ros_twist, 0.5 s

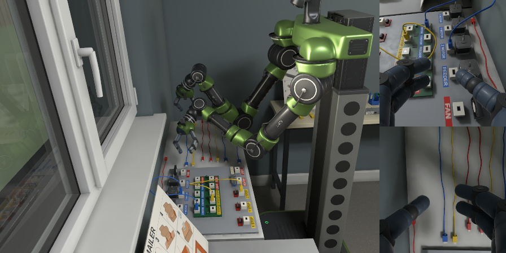R 577 -203 242, 5 -36 -93, -100 -6 -3, 30, tips 0 -24 146, 12 23 147, -12 23 146. L 573 70 152, 1 84 -54, 98 -11 -15, 30, tips 0 24 146, 12 -23 146, -12 -23 147. Base. Camera 454 1320 877, 7 -90 -44, -100 -3 -8

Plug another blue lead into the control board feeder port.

right_twist: {linear: {x: 0.000, y: -0.006, z: -0.001}, angular: {x: 0.01, y: 0.00, z: 0.00}}
right_gripper: {position: 0.031}
right_thumb: {thumb_x: 0.000, thumb_y: 0.000, thumb_z: 0.000}
right_index: {index_x: 0.000, index_y: 0.000, index_z: 0.000}
right_middle: {middle_x: 0.000, middle_y: 0.000, middle_z: 0.000}
left_twist: {linear: {x: 0.000, y: -0.006, z: 0.000}, angular: {x: 0.01, y: 0.00, z: 0.00}}
left_gripper: {position: 0.030}
left_thumb: {thumb_x: 0.000, thumb_y: 0.000, thumb_z: 0.000}
left_index: {index_x: 0.000, index_y: 0.000, index_z: 0.000}
left_middle: {middle_x: 0.000, middle_y: 0.000, middle_z: 0.000}
cmd_vel: {linear: {x: 0.004, y: -0.086}, angular: {z: 0.000}}
